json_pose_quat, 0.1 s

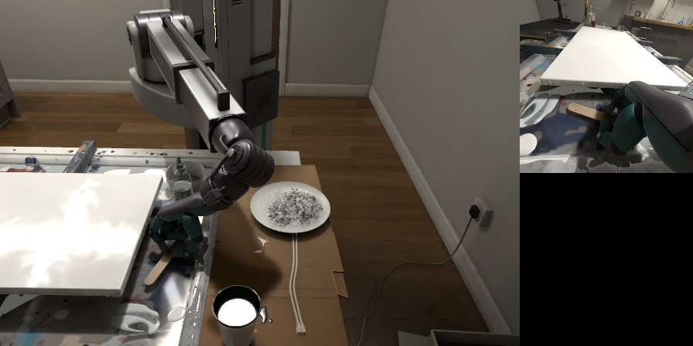R 434 583 11, 45 19 -87, 38 -92 -1, 0, tips 18 35 104, 19 61 104, 7 33 74, -8 29 67, -17 31 59. Camera 669 1051 556, -57 -58 -58, -72 70 1
{"arm": {"position": [0.434, 0.583, 0.011], "rotation": [0.053, -0.950, -0.187, -0.245], "gripper": 0.000, "thumb": [0.018, 0.035, 0.104], "index": [0.019, 0.061, 0.104], "middle": [0.007, 0.033, 0.074], "ring": [-0.008, 0.029, 0.067], "little": [-0.017, 0.031, 0.059]}}

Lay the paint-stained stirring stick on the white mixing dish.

{"arm": {"position": [0.429, 0.588, 0.023], "rotation": [0.053, -0.949, -0.191, -0.245], "thumb": [0.018, 0.039, 0.102], "index": [0.019, 0.059, 0.104], "middle": [0.007, 0.033, 0.078], "ring": [-0.009, 0.029, 0.069], "little": [-0.017, 0.032, 0.063]}}
